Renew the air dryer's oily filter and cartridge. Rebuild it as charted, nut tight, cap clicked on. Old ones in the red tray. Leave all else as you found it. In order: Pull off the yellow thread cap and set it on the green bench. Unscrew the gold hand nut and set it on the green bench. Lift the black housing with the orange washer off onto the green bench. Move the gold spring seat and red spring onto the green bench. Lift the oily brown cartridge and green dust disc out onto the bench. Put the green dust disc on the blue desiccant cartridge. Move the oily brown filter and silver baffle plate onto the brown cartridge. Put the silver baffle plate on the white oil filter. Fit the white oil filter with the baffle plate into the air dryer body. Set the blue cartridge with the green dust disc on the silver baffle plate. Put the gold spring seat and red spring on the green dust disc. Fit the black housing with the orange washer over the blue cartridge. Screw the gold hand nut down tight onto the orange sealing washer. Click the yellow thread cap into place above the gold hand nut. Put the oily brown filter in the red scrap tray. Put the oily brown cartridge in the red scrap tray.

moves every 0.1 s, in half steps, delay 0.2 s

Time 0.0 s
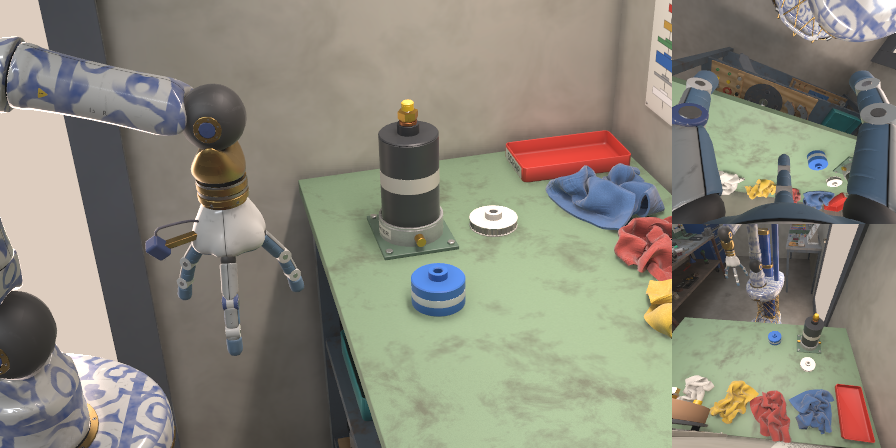C529 R460665499499600500497500600142t500418647i571541647m429541647e381589504

hold
R500496500
R500484500e500484500
R500468500e500466500
R500456500e500456500
R500448500e500456500
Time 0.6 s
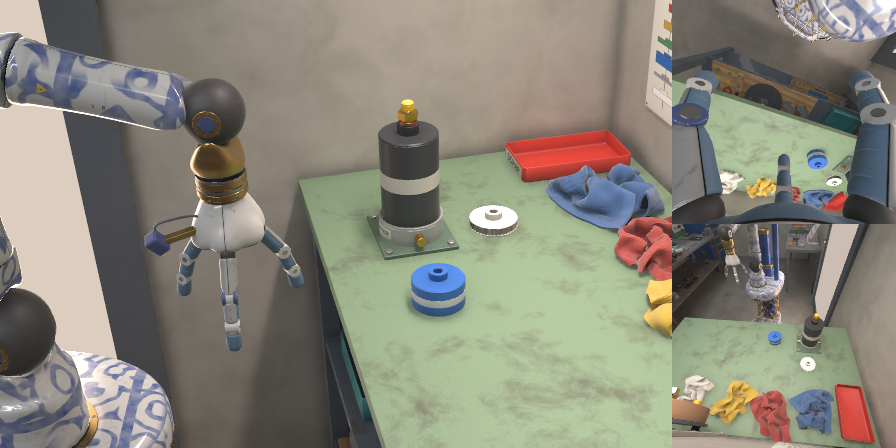C529 R461663499499600500497500600142t500418647i571541647m429541647e381588504

R500448500e500458500
R500456500e500458500
R500460500e500458500
R500458500e500458500
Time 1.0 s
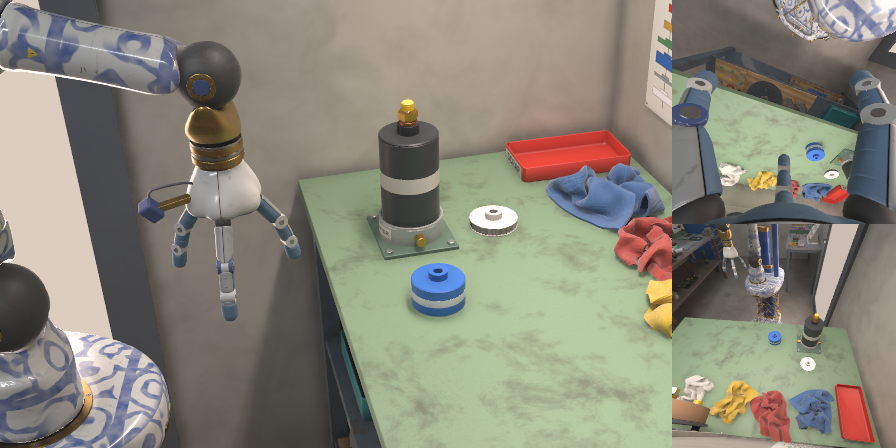C529 R461652499499600500497500600142t500418647i571541647m429541647e381578504

R500456500e500458500
R501458498e500458500
R501468498e502458501
R500482500e503468499
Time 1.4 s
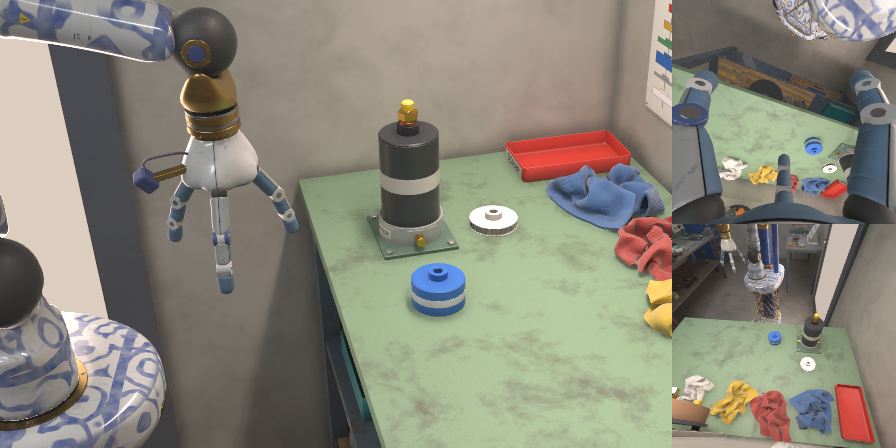C529 R461643499499600500497500600142t500418647i571541647m429541647e380569504

hold
hold
hold
hold
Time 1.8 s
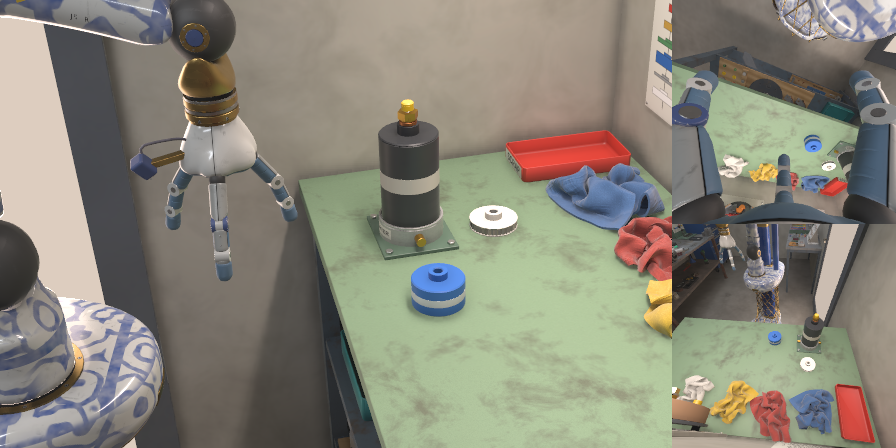C529 R461640499499600500497500600142t500418647i571541647m429541647e381563504

hold
B501502501
B505509503
B512518506
B518527509
